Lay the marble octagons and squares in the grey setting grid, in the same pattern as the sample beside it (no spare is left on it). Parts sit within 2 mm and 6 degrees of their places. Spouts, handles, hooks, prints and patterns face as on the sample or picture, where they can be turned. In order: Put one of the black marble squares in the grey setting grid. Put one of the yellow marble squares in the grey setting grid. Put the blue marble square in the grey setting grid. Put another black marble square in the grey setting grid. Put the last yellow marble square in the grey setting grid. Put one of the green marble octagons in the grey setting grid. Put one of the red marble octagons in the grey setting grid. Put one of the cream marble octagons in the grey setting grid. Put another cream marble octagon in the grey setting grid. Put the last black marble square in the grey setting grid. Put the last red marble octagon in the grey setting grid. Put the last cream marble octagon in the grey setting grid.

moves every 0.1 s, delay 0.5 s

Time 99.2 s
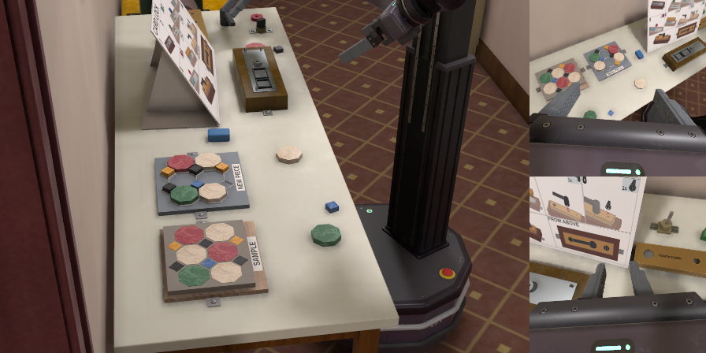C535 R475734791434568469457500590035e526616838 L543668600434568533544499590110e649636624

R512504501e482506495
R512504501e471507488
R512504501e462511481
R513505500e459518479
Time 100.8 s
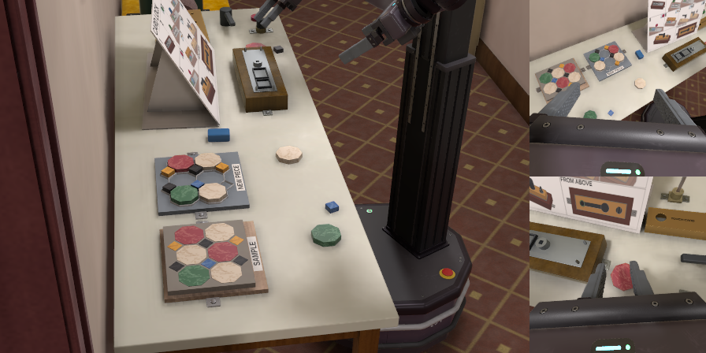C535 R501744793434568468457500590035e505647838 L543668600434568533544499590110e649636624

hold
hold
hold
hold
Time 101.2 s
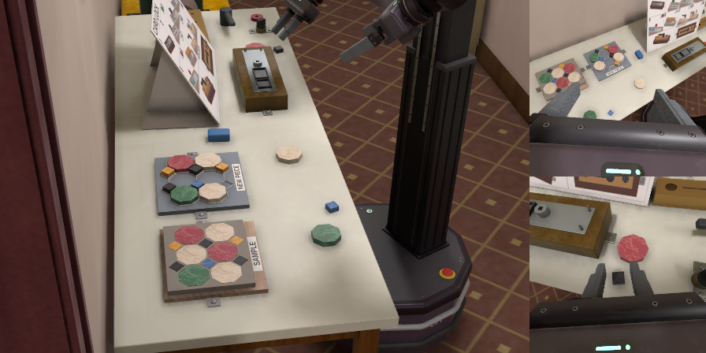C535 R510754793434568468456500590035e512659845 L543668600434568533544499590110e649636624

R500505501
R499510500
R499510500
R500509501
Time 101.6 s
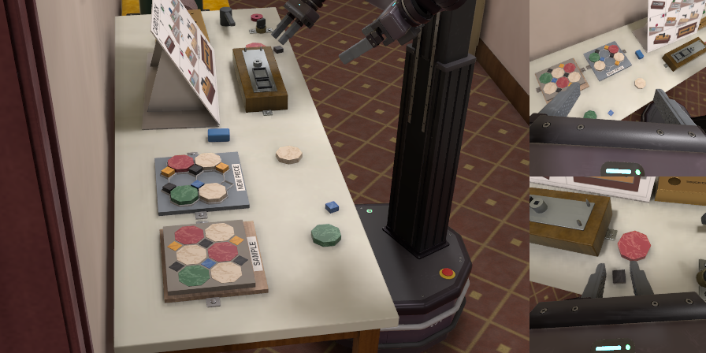C535 R510756792434568468456500590035e513659845 L543668600434568533544499590110e649636624

R501507501
R501504500
R500502500
hold
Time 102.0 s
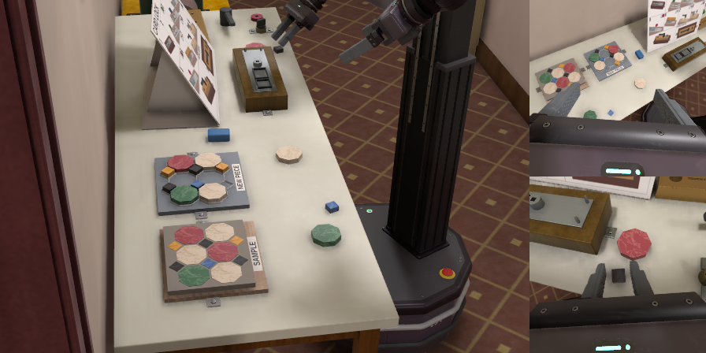C535 R510758792434568468456500590035e514661845 L543668600434568533544499590110e649636624

hold
R501499501500500500465
hold
R501500501
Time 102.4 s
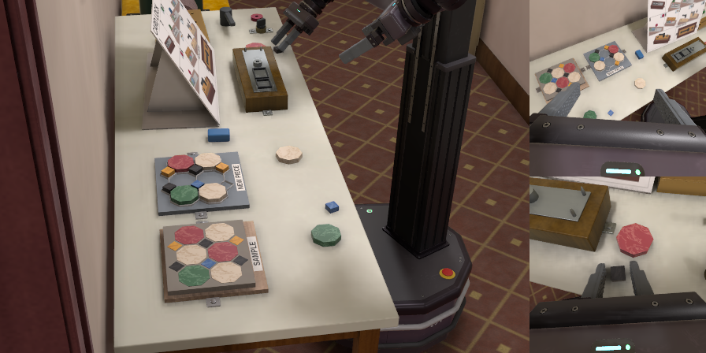C535 R510761792434568468456500590035e515663846 L543668600434568533544499590110e649636624

hold
hold
hold
hold
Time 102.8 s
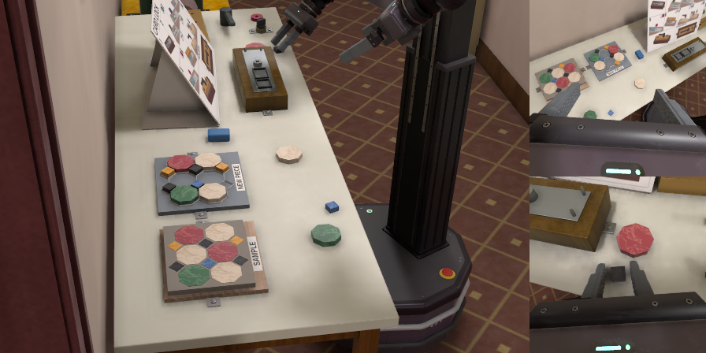C535 R510761792434568468456500590035e515663846 L543668600434568533544499590110e649636624

hold
R500492501
R497482502
R487473504
R475466506
R467464508e477439472
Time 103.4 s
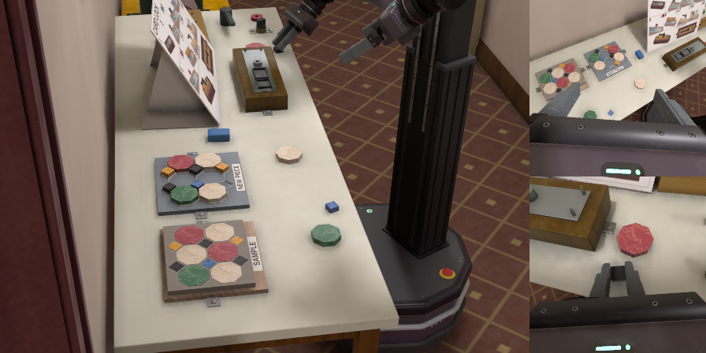C535 R510761792434568468456500590020e515663846 L543668600434568533544499590110e649636624

R462465509e491431471
R460466511e498432466
R461466512
R460467511
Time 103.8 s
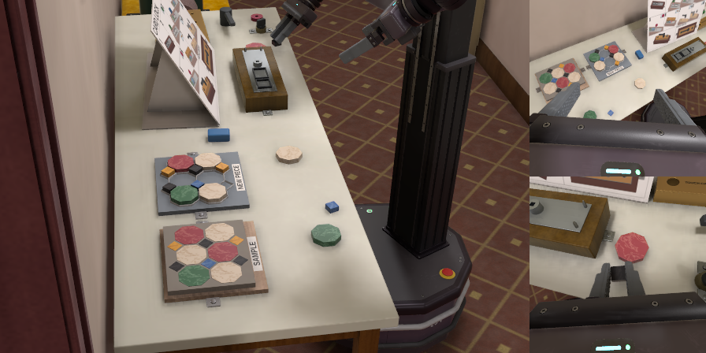C535 R505752794434568468456500590020e507649840 L543668600434568533544499590110e649636624

R461469510
R469475508
R478482507
R483485506
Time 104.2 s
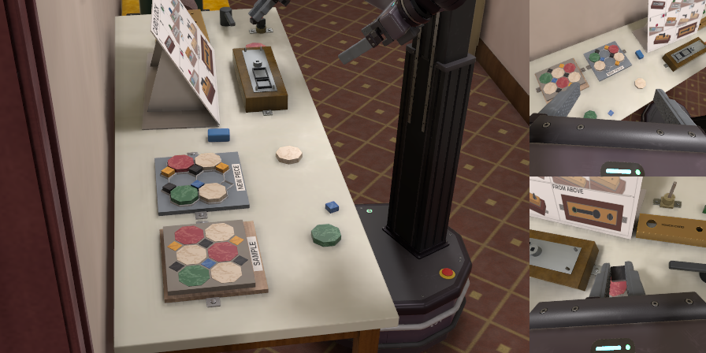C535 R488737798434568468456500590020e504620824 L543668600434568533544499590110e649636624

R483486506e517484496
R483486506500499500500e541481520
R483485505e558484536
R484485506500499500500e558493537
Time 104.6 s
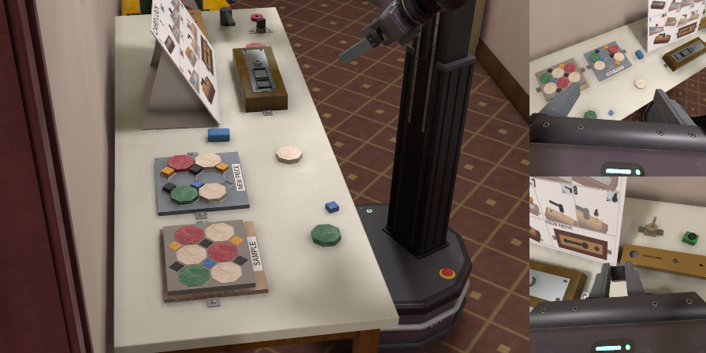C535 R473725801434569468456500590020e507605810 L543668600434568533544499590110e649636624

R484485506500498500500e547501530
R483484504500498500500e534504522
R483481501500496500500e535508522
R487478496500492500500e537513524
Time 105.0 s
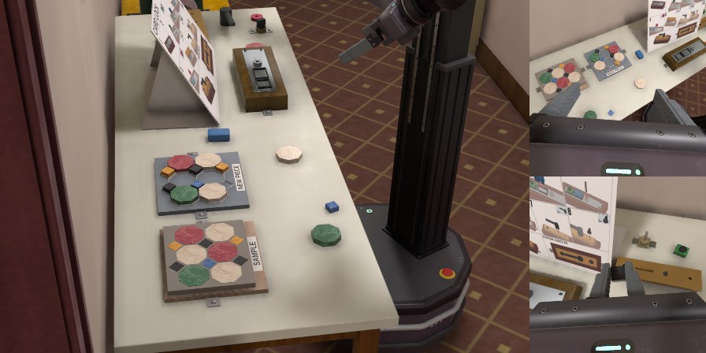C535 R465718803435568467455500589020e523598816 L543668600434568533544499590110e649636624

R499487481500490500500e525514520
R512502463500490500500e509513516
R515510451500490500500e493512511
R511512448500489500500
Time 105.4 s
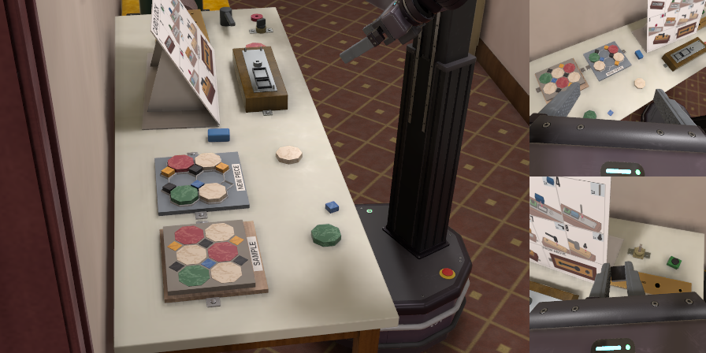C535 R457711805436568465453500588020e542600828 L543667600434568533544499590110e649636624

R509513448500489500500
R508512449500490500500
R508511449500490500500
R508511449499490500500
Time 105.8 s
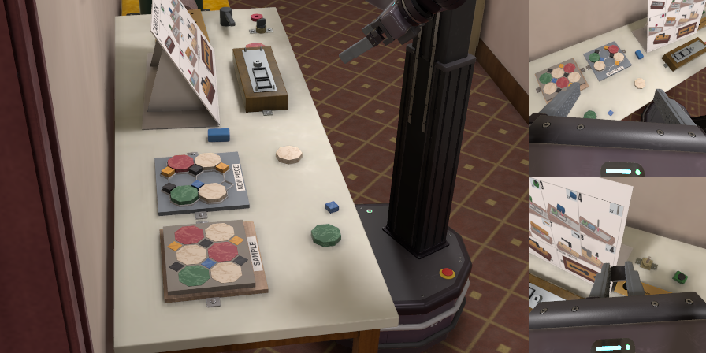C535 R458708793441568456440500580020e548605836 L543667600434568533544499590110e649636624

R508511449499491500500
R507511451500493500500
R505507468500496500500
R502502489
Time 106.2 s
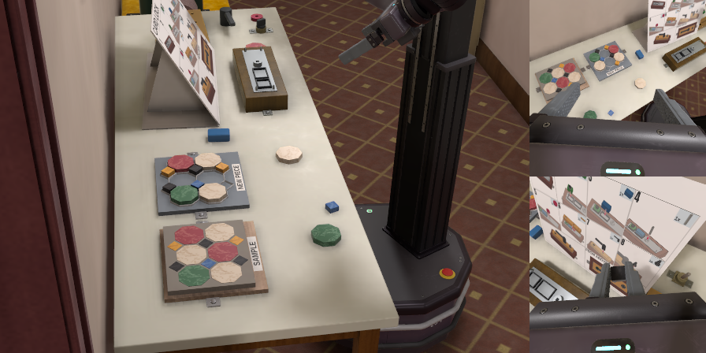C535 R461714770449568448428500569020e535612839 L543668600434568533544499590110e649636624

hold
hold
hold
hold
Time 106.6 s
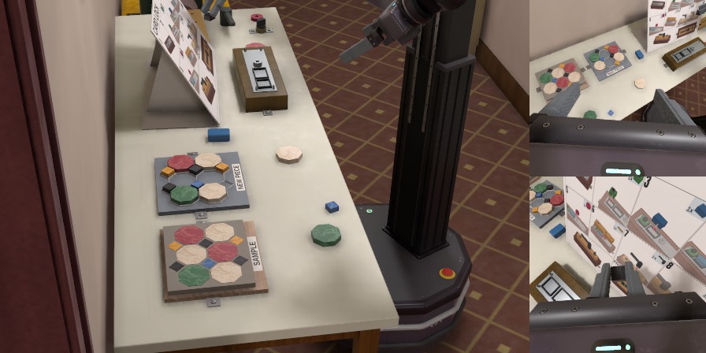C535 R464719747456568441420500560020e521625841 L543668600434568533544499590110e649636624

hold
R500501501
hold
hold
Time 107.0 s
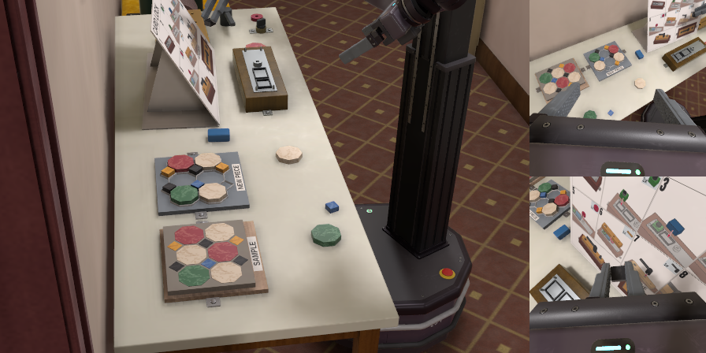C535 R464719746456568441420500560020e521625841 L543668600434568533544499590110e649636624

R504505479
R506510457500499500500
R505510456
R504507465
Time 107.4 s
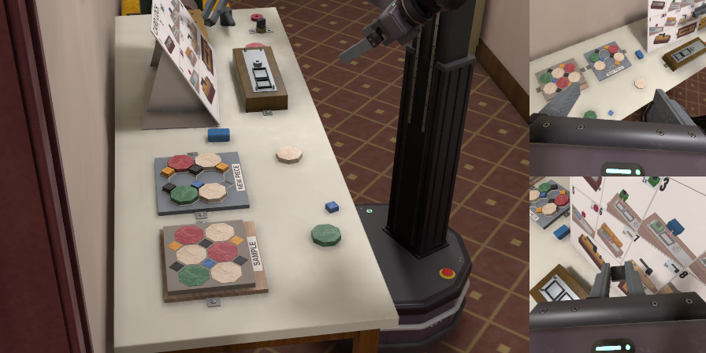C535 R464720746457568441420500560020e521625841 L543668600434568533544499590110e649636624

R504506470500501500500
R506508465e488587478
R507510456e485580461
R508511449e485569451
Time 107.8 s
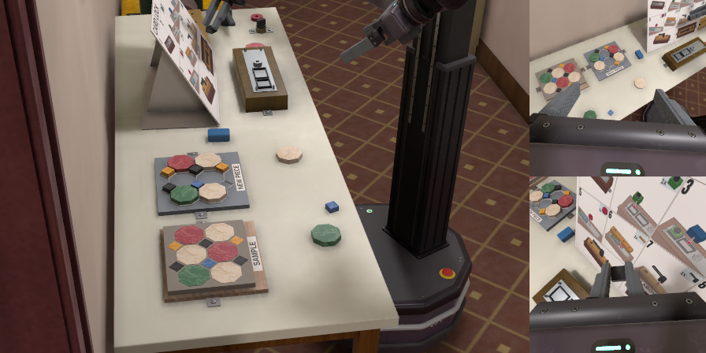C535 R465723734457568441419500559020e510647842 L543668600434568533544499590110e649636624

R508511447
R508511448
R509511449
R509511449
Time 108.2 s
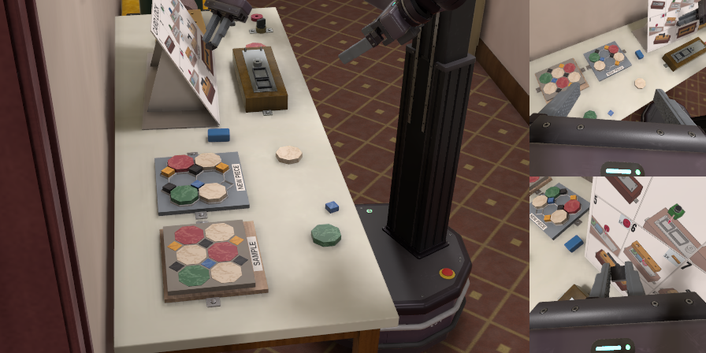C535 R467727718457568441420500560020e505683833 L543667600434568533544499590110e649636624

R508510450
R507511450
R506511450
R506511450e500505456
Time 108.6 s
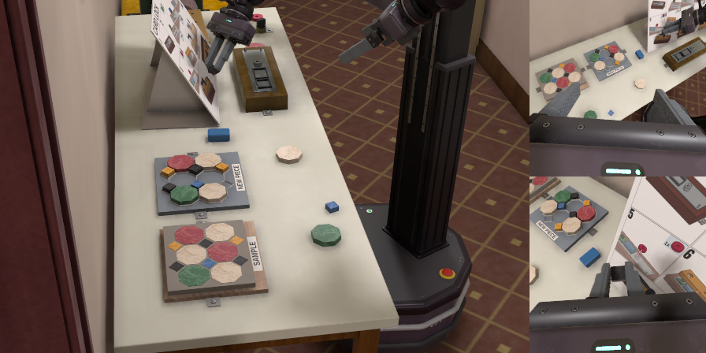C535 R469732695457569442420500560020e500703809 L543668599434568533544499590110e650636624

R507511451e502502455
R507512451e502497454
R506511450e503494453
R505511450e506492452
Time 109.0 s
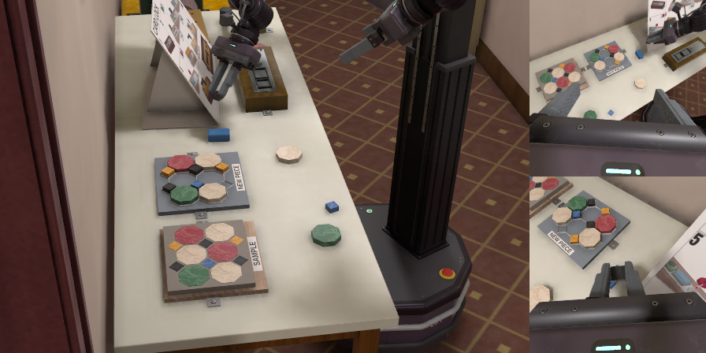C535 R473738671457569442420500559020e499709788 L543668600434568533544499590110e650636624

R505512451e510490451
R505514453e514488452
R505515456e518486453
R504514468e518488463
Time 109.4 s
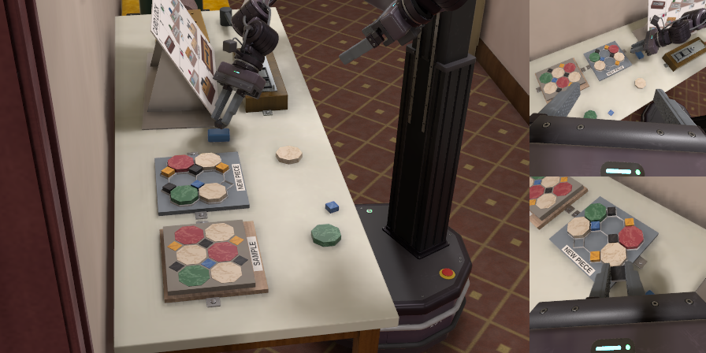C535 R476743648457569442420500559020e500708767 L543668600434568533544499590110e650636624

R502512482
R500508493498500500500
hold
hold
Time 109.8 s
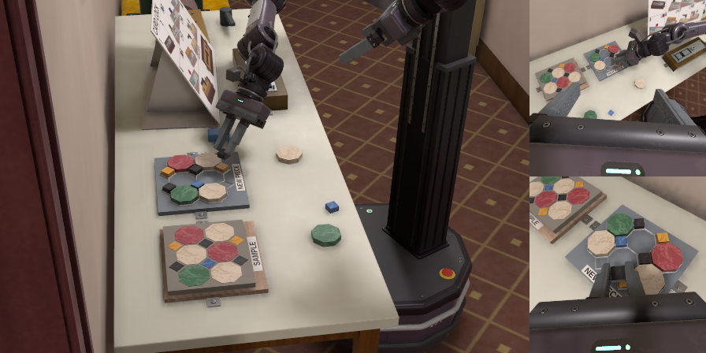C535 R478749625457569442419500559020e506703745 L543668599434568533544499590110e650636624

hold
hold
hold
hold
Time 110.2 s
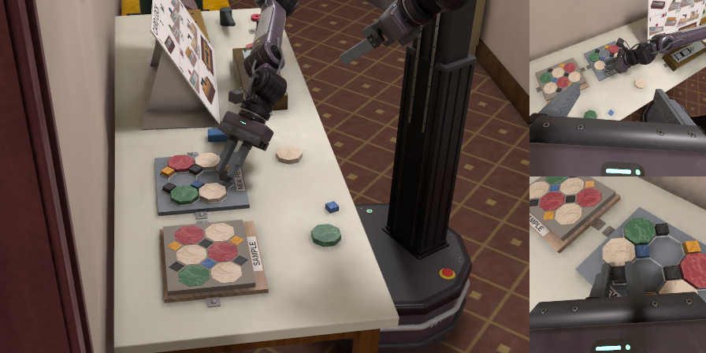C535 R479754617457568441419500559020e509701739 L543668599434568533544499590110e650636624

hold
R501498502
hold
hold
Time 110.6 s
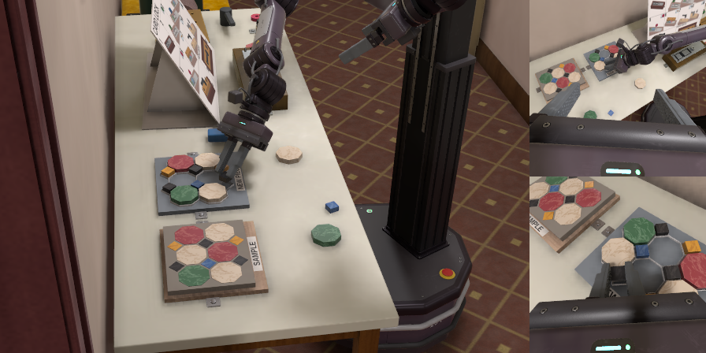C535 R479754617457568441419500559020e509701739 L543668599434568533544499590110e650636624

R497502502
R494506503501501500500
R496507502
R500507501500500500500
R501506502
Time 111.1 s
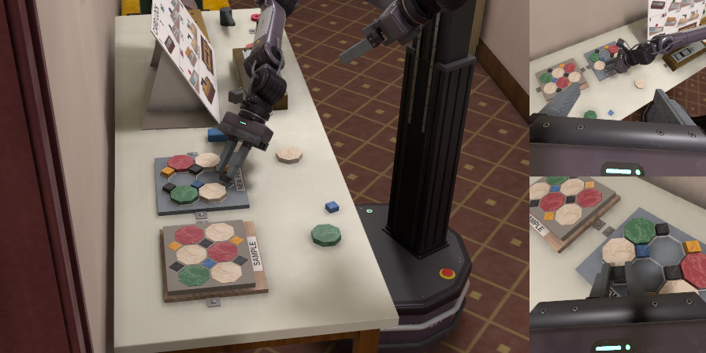C535 R479754617457568441419500559020e509701739 L543668600434568533544499590110e650636624

R500504503
R500504503
hold
hold
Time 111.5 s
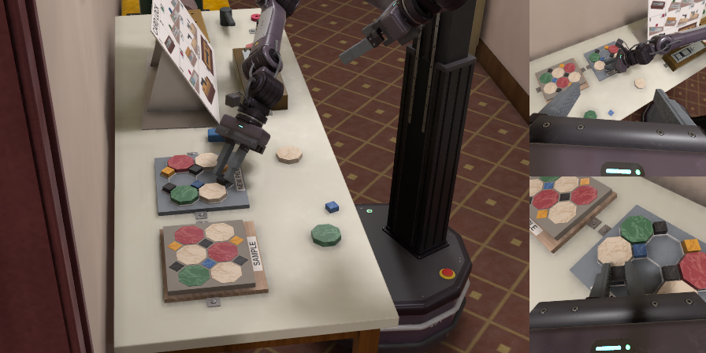C535 R477757617456569442420500560020e510701738 L543668599434568533544499590110e650636624

R500501503
R501498503
R502495502
R503493502
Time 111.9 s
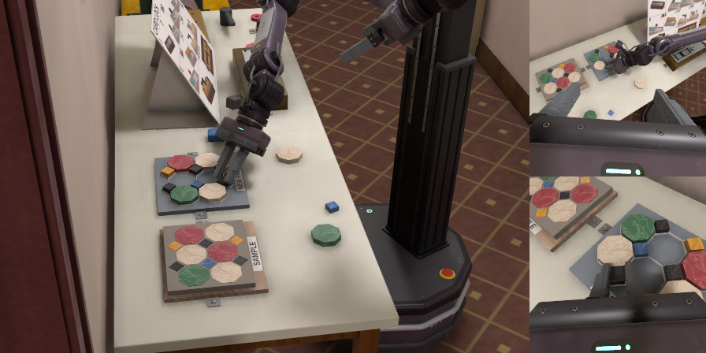C535 R477757617456568441420500560020e510701738 L543668600434568533544499590110e650636624

R503494502
hold
hold
R500499501500499500500
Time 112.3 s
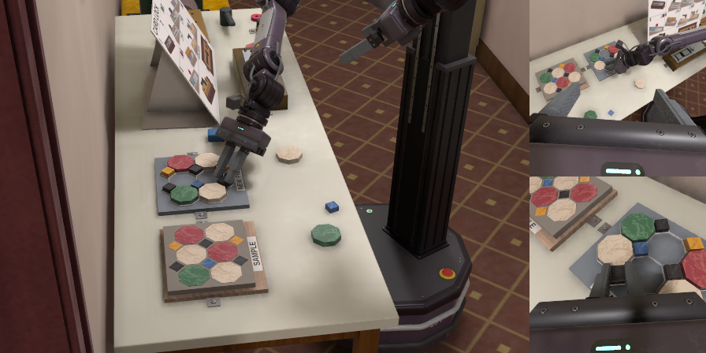C535 R478757617456569442420500560020e510701738 L543668599434568533544499590110e650636624

hold
R500499502
hold
hold
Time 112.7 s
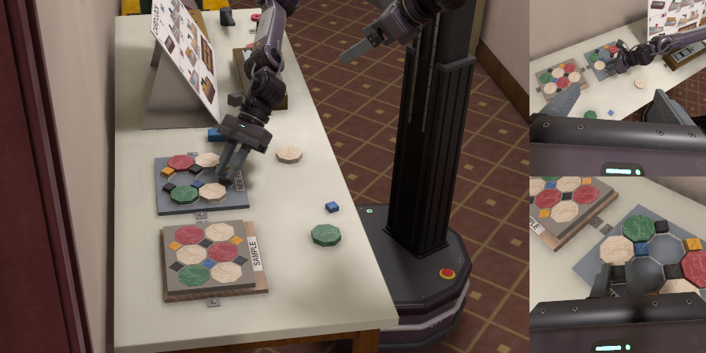C535 R478756618456568442420500560020e510701739 L543668600434568533544499590110e650636624

hold
R501499502
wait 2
R500502502
R500505502
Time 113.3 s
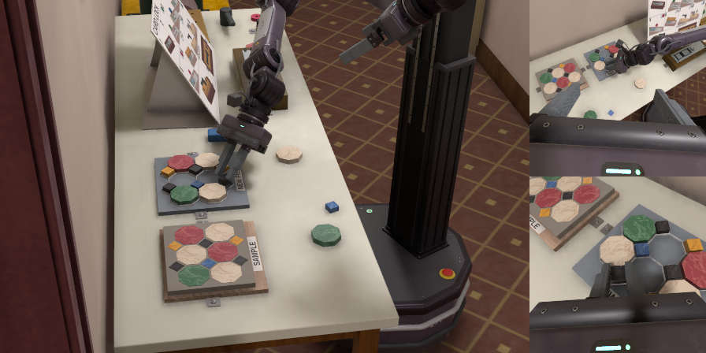C535 R478756618457569441419500559020e509701739 L543668600434568533544499590110e650636624

R501506502
R501504501
hold
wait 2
R500499503500500500510
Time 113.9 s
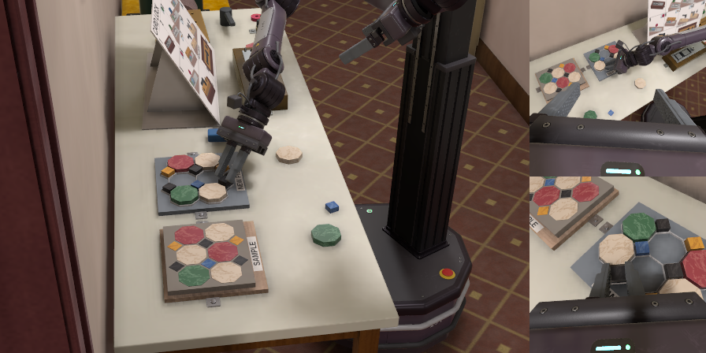C535 R478758618457569441419500559020e510701738 L543668600434568533544499590110e650636624

R500499502500500500509
hold
hold
hold
R501499502
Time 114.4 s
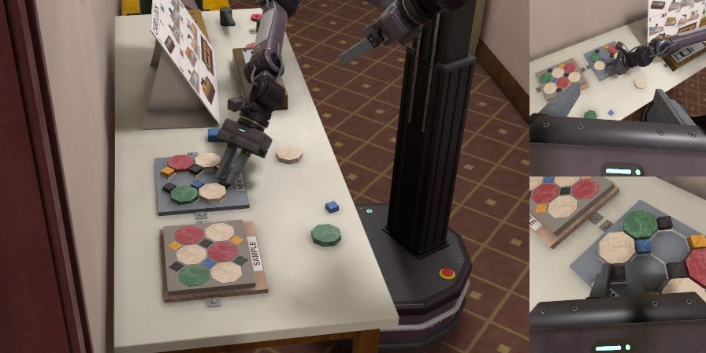C535 R478759617457569441419500559020e510701738 L543668600434568533544499590110e650636624

hold
hold
hold
R500491503
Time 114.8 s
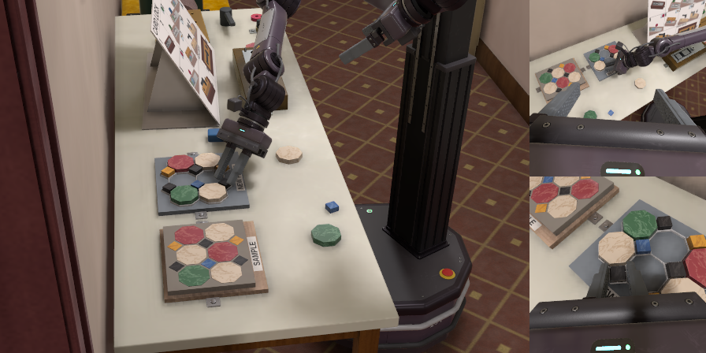C535 R478759618457569441419500559029e510701738 L543668600434568533544499590110e650636624

R500483507499500500540
R501480523499500500540
R502481540500501500540
R501485551500500500540e485516547
R502490554500500500540
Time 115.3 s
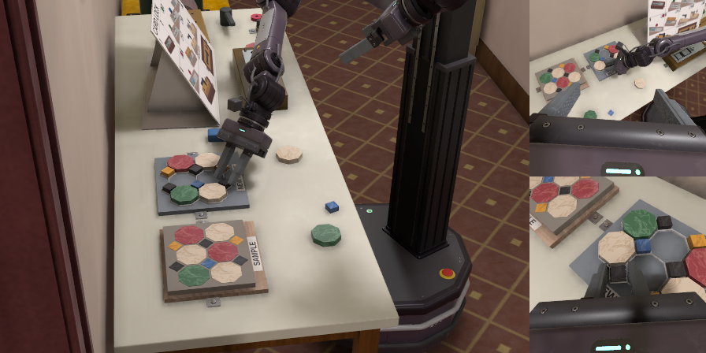C535 R478757618457569442419500559029e510701739 L543668599434568533544499590110e650636624

R502493555500500500527
R502494555
R502496556
R502495556
